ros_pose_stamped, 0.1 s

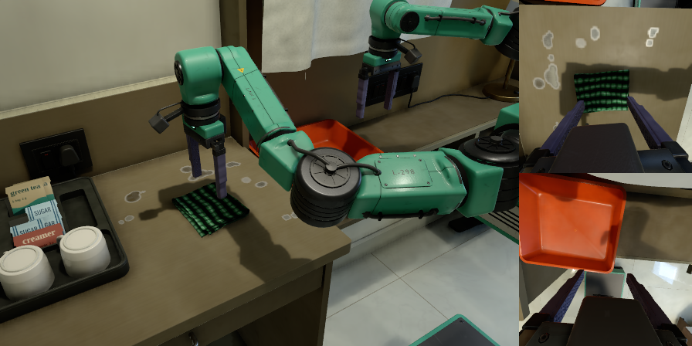R 475 27 180, 0 0 -100, 0 -100 0, 80. L 444 489 153, 0 -2 -100, -99 -11 0, 80. Camera -213 770 644, 71 -43 -56, -52 -85 0
right_pose: {position: {x: 0.4751, y: 0.0267, z: 0.1801}, orientation: {x: 1.000, y: 0.000, z: -0.001, w: 0.001}}
right_gripper: {position: 0.0800}
left_pose: {position: {x: 0.4441, y: 0.4891, z: 0.1527}, orientation: {x: 0.746, y: -0.666, z: 0.006, w: 0.007}}
left_gripper: {position: 0.0800}

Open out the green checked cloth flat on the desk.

right_pose: {position: {x: 0.4751, y: 0.0268, z: 0.1803}, orientation: {x: 1.000, y: 0.000, z: -0.001, w: 0.000}}
left_pose: {position: {x: 0.4466, y: 0.4902, z: 0.1555}, orientation: {x: 0.731, y: -0.682, z: 0.000, w: 0.000}}
